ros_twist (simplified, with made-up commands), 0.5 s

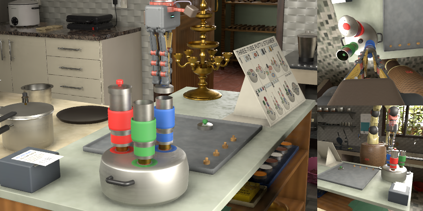R 514 388 293, 0 0 -100, 1 -100 0, 16. Base. Camera -153 1505 571, 50 -82 -26, -85 -52 -1

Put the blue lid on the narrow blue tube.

twist: {linear: {x: 0.000, y: 0.000, z: -0.023}, angular: {x: 0.00, y: 0.00, z: 0.00}}
gripper: {position: 0.010}
cmd_vel: {linear: {x: 0.000, y: 0.000}, angular: {z: 0.000}}
